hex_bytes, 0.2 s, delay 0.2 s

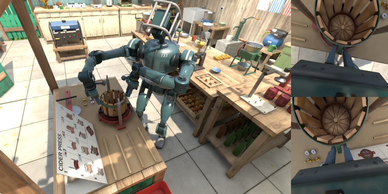R -283 675 751, 19 98 8, 42 -1 -91, 24. L -95 673 838, -31 94 -16, -43 1 90, 24. Base. Camera 846, 3 64 77, 100 -5 0

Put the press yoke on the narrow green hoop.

7BF7C871E7C57F789485C7DA7A86F58217FB8A5C94800800800
